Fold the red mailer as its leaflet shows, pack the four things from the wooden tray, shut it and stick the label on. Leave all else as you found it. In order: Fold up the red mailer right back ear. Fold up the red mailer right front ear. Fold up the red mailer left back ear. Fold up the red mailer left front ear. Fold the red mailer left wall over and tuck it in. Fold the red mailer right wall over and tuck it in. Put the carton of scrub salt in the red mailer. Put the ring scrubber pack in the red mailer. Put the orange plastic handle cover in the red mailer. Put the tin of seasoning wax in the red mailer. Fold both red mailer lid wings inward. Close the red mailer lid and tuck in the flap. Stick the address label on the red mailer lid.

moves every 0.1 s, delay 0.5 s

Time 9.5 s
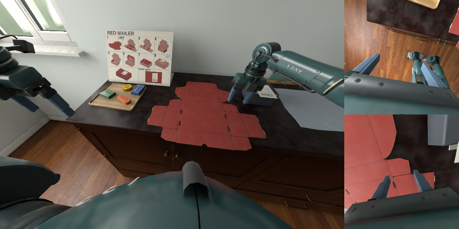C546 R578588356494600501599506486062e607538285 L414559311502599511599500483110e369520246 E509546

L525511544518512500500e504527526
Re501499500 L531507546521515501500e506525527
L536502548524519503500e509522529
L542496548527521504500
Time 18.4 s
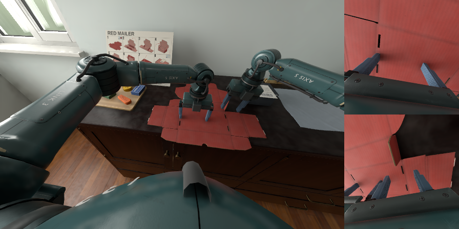C546 R568589339489599503598512486062e617539276 L525600341500600501599500486110e454535320 E509546

R499527472
R498527487
R499519496
R499510500
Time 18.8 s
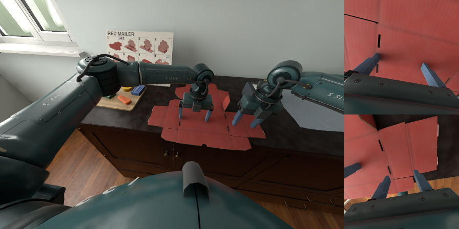C546 R572591317494600502599506485062e627539261 L525601341500600501599500486110e454536320 E509546

R500504501
R500504501
hold
R499504501
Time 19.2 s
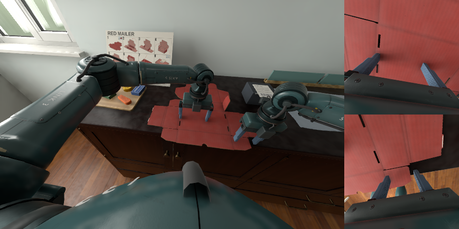C546 R572601309494600501599506485062e629543256 L525601341500600501599500486110e454536320 E509546

R494503501
R490501501500500501500
R490498501
R495494501
R497490501500500502500
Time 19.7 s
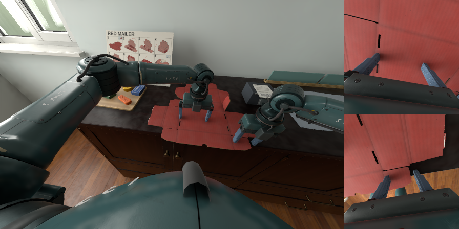C546 R572601309495600501599505485062e629543256 L525601341500600501599500486110e454536320 E509546

R496488501500500503500
R495486502501500507500
R494483502501499511500
R491481502502499513500
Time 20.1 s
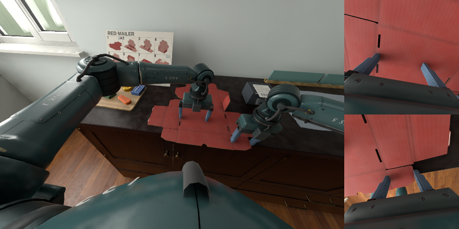C546 R569600309495600501599505485063e628543258 L525600341500600501599500486110e454536320 E509546

R489480502502500514500
R486480503502500516500
R483482503502500516500
R479484504502500515500e501497497
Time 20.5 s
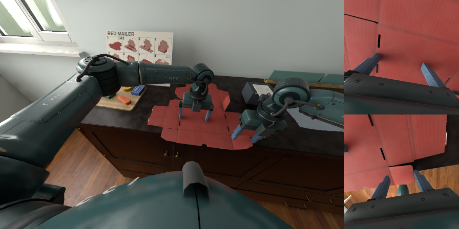C546 R568594309487599502598513486063e629541255 L525601341500600501599500486110e454536320 E509546

R476488504502499514500
R473493505501499513500
R471500505501500511500
R471510505500500508500
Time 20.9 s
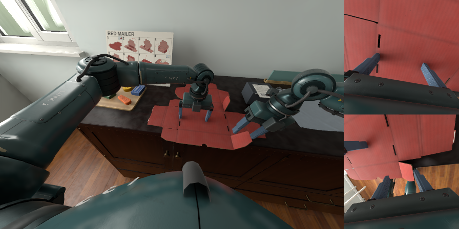C546 R564585310468595505594532486063e631541251 L525601341500600501599500486110e454536320 E509546

R474519505500500505500
R480524505
R486525503500500500500
R492527502500500497500
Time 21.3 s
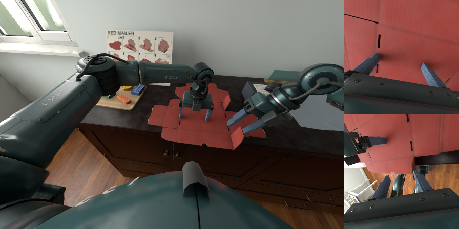C546 R554580311453588508587547488061e630540253 L525600341500600501599500486110e454535320 E509546

R495525502500500496500
R498516502
R503505502499500498540
R515492504498500492540
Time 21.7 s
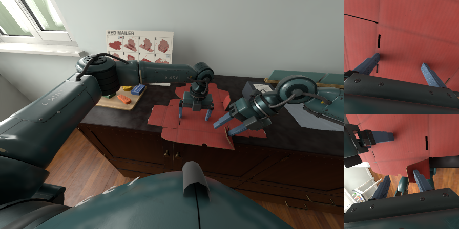C546 R545588312450587507586550488062e628544258 L525600341500600501599500486110e454535320 E509546

R531482509497500484540
R536482519497500480537e493478516
R531492528497500478500 L499509501499500500460
R514501537497500480500 L493494506499500500460
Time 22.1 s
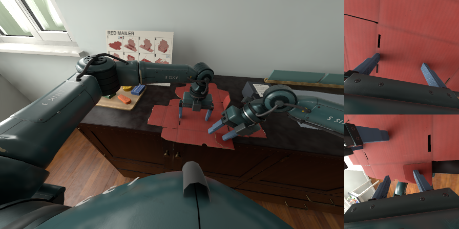C546 R544594312454588507588547488062e627546260 L525600341500600501599500486110e454535320 E509546

R494503540497500483500 L485478512499500499460
R477503538498500486500 L479472521500500498464
R469505533499500490500 L475478527
R472517523500500495500 L473491534500500498500
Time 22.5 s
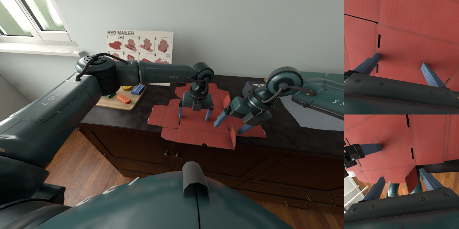C546 R556588319478598503597522486100e624538266 L525599341500600501599500486110e454535320 E509546

R480527512 L472497538500500497500
R490525504 L471501539500500497500
R496517501 L472503538500500498500
R500513501 L479514529500500498500
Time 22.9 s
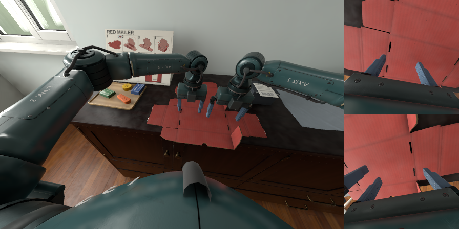C546 R550589334499600500599501486110e608535285 L517591348501600500599499485071e447531320 E509546

R500513500 L488525519
R500511500 L496526509
L500520504
L501511501
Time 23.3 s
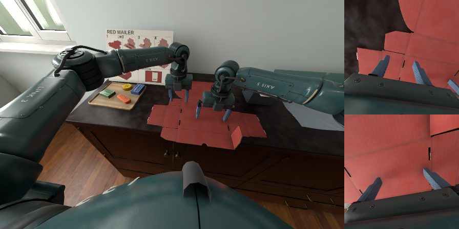C546 R544598337500600500599500486110e602539289 L505590364505600499599495485062e442533320 E509546

hold
hold
L505503501
L508501500
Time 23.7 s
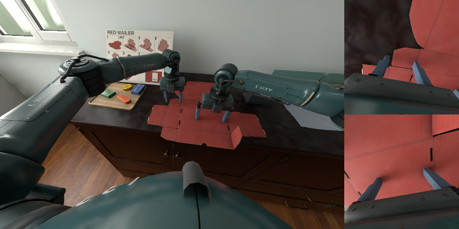C546 R544599337500600500599500486110e602540289 L502599369506600499599494485062e442538321 E509546

L509498500
L505495501
L504490501499500498500
L504488501499501496500
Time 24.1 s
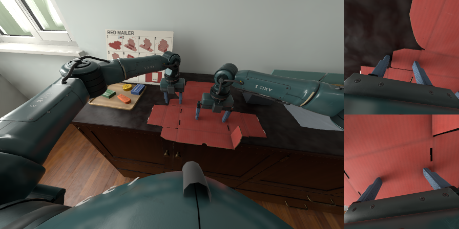C546 R544599338500600501599500486110e602540289 L502599369505600500599495485063e443538321 E509546

L506485500499501493500
L507483500499500490500
L510480500498500487500
L512479499498500486500
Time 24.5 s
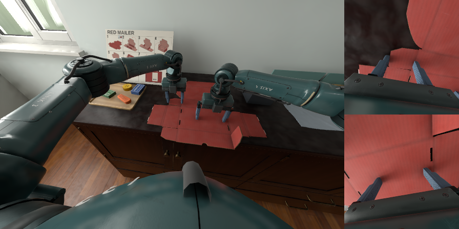C546 R544599337500600500599500486110e602540289 L504598369505600499599495486063e445538321 E509546

L515480499498501485500
L518482498497501485500
L521484498497500485500
L524488497498500486500
